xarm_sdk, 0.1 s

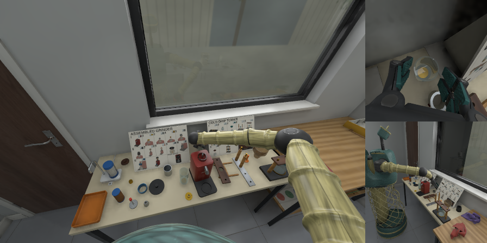R 843 88 80, 58 -13 -80, -21 -98 0, 71. Base. Camera 134 25 841, 76 23 -60, 29 -96 0
arm.set_servo_cartesian([842.8, 88.0, 80.3, 179.9, -36.6, -11.9])
arm.set_gripper_position(537)
base.move(0.0, 0.0, 0.0)

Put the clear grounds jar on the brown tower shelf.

arm.set_servo_cartesian([854.0, 85.9, 62.0, 180.0, -36.7, -11.9])
